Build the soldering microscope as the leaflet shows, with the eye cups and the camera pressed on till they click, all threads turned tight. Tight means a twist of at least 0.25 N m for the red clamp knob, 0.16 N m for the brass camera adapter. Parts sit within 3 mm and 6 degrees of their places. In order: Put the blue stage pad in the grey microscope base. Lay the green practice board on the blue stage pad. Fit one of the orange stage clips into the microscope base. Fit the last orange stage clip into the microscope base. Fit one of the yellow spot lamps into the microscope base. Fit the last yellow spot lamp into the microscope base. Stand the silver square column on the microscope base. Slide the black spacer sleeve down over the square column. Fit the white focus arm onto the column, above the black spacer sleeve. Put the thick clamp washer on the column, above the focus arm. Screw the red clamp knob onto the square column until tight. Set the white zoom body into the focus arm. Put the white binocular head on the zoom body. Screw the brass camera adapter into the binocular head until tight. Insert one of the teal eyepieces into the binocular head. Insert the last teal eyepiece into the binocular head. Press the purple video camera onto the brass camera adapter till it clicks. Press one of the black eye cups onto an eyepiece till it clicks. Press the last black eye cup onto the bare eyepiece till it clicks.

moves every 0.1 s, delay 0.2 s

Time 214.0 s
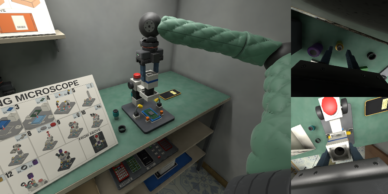C532 R509569396500600500582500557056e630538370 L336607389500600500577500564043e336550261

R500498499
hold
hold
hold
R500504498
R500511498
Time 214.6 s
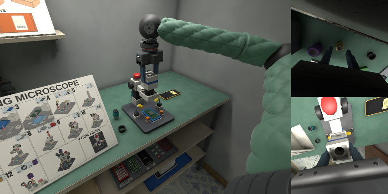C532 R509571396500600500582500557056e630538370 L336607389500600500577500564043e336550261

R500516498
R500516498
R500513498
R500508499500500500510
hold
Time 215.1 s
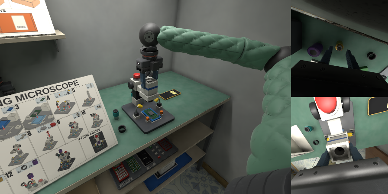C532 R509578396500600500582500557056e631541370 L336607389500600500577500564043e336550261

hold
hold
R500498498
R500490498e493493503
R499480499
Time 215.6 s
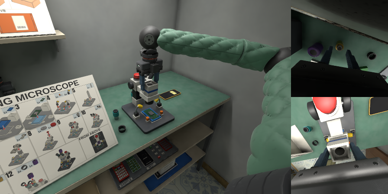C532 R509580396500600500582500557066e631542370 L336607389500600500577500564043e336550261

R499469500
R499463503500500500540
R499465511500498500540
R499473520500496500540
R500484531500491499500
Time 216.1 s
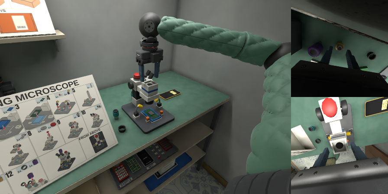C532 R509567397500600500582500557080e630538370 L336607389500600500577500564043e336550261

R500493539500487499500e485494509
R499501544500483500500e483496510
R499506546501481501500e482499511
R499511547501481500500
R499513547501480500500
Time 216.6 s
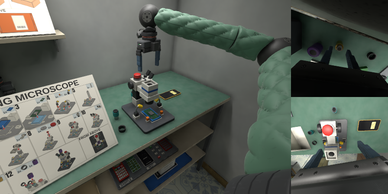C532 R508563417501600499567501574109e624535373 L336607389500600500577500564043e336550261

R499515546501480500500
R499516546501480500500
R499516547501480500500e475502514
R499516546501480500500e473501514
R499515545501480501500e471503515
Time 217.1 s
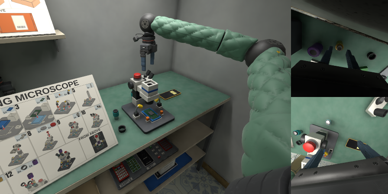C532 R508571442501600499537501593109e617537378 L336607388500600500577500564043e336550260

R499516546501480500500e469505515
R499516545501480500500e466504516
R499516546501480500500
R499516546501480500500
R499515546501480500500
